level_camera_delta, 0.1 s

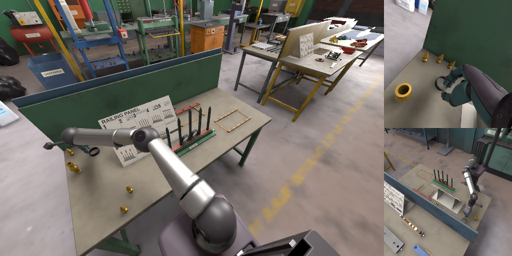R -604 657 479, -8 100 -5, -54 0 84, 17, tips 15 31 124, 24 62 125, 7 63 125, -10 40 66, -21 39 59. Base. Head -31 45. Camera 753, 0 71 71, 100 0 0

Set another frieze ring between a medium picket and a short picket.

R494531520505492492499t500500500r500500499l500500499 B500500500 E500500
